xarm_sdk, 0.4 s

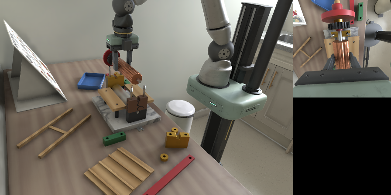R 514 -63 188, 0 1 -100, -100 0 0, 44. Base. Camera 851 637 506, -48 -72 -50, -86 51 8
arm.set_servo_cartesian([514.2, -63.2, 187.8, -180.0, 0.4, -90.2])
arm.set_gripper_position(341)
base.move(0.0, 0.0, 0.0)

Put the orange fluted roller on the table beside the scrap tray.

arm.set_servo_cartesian([517.2, -98.1, 222.3, -180.4, -0.2, -95.2])
arm.set_gripper_position(263)
base.move(0.0, 0.2, 0.0)
